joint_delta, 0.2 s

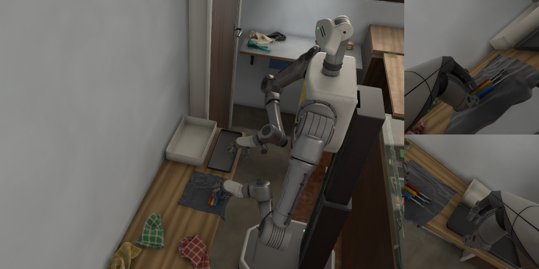R joints 32 35 -105 121 -23 -95 111, 368 -74 82, 17 0 -99, 99 0 17, 34, tips 15 26 134, 25 76 135, 7 76 135, -11 76 131. L joints 8 39 -83 98 -61 -70 111, 404 141 26, 50 3 -86, -86 7 -50, 15, tips 16 -35 135, 25 -67 136, 6 -66 135, -12 -62 131. Torso joints 906. Base. Camera 178 1222 1371, 21 -72 -66, -96 -29 1

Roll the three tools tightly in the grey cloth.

R500500500500500500500501t500500500i500500500m500500500 L500500500500500500500505t500502500i500498500m500498501r500494500 B500500500
